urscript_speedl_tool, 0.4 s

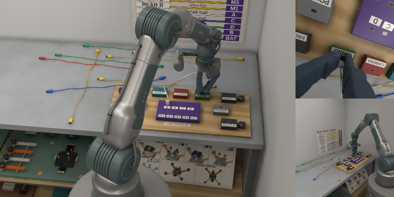R 178 1138 1374, -6 100 1, -99 -6 10, 11. Base. Camera 1964, -2 65 76, 100 3 0

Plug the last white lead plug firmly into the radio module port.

speedl(in_tool([0.003, 0.003, 0.028, -0.02, 0.02, 0.00]), a=5)
rq_move(254)
set_base([0.000, 0.000, 0.000])
